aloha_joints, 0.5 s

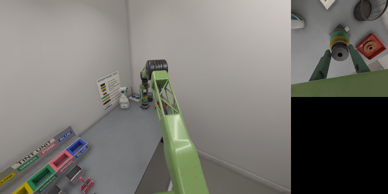R joints -3 57 65 0 59 157, 1076 62 190, 0 0 -100, 45 -89 0, 52. Torso joints 728. Head -7 33. Camera 28 184 851, 83 -10 -55, -12 -99 0
[-0.061, 0.988, 1.130, 0.002, 1.026, 2.735, 0.50, 0.728, -0.123, 0.584]

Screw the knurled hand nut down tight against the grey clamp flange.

[-0.061, 0.987, 1.131, -0.001, 1.026, 1.928, 0.50, 0.728, -0.123, 0.584]
